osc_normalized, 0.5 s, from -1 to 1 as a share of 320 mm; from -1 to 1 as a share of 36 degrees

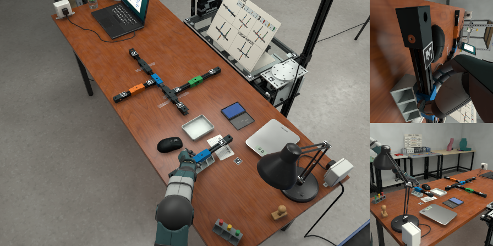R 529 -536 52, -6 -71 -70, 100 -4 -5, 33, tips 15 24 124, 21 71 125, 4 74 125. Base. Camera -6 -22 1277, 47 -39 -79, -64 -77 0

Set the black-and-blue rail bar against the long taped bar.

[0.000, 0.000, 0.002, 0.018, 0.004, -0.018, 0.64, 0.000, 0.033, 0.003, 0.001, -0.035, 0.003, 0.000, -0.044, 0.002, 0.000, 0.000, 0.000]
